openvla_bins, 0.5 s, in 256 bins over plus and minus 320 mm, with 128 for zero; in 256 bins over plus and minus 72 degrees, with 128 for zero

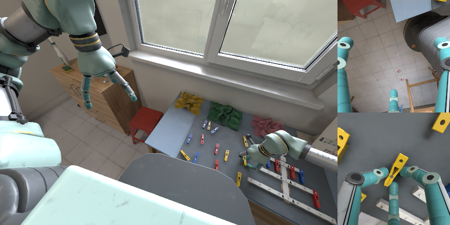R 430 268 624, -3 64 77, 94 28 -20, 24, tips 0 -19 147, 18 10 147, -18 10 147. L -199 -68 398, 0 65 76, 96 21 -18, 142, tips 0 82 147, 71 -41 147, -71 -41 147. Base. Camera 679, 0 -65 -76

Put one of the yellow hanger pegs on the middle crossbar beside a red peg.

128 128 128 128 128 128 0 128 132 126 124 126 126 132 126 126 128 128 128 128 128 128 255 128 128 128 128 128 128 128 128 128 128 128 128
